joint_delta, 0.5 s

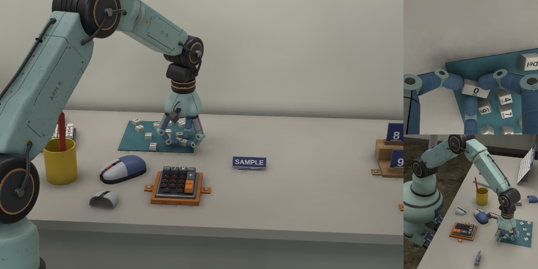R joints 27 35 80 7 55 -83, 502 -258 807, 0 1 -100, 60 80 1, 24, tips 0 -20 132, 17 10 133, -18 11 133. Torso joints 145. Base. Camera -994 -470 1592, 89 10 -45, 11 -99 0

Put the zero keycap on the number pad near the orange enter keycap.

R500501500500499500490t500504500i496497500m504497500 B500500500
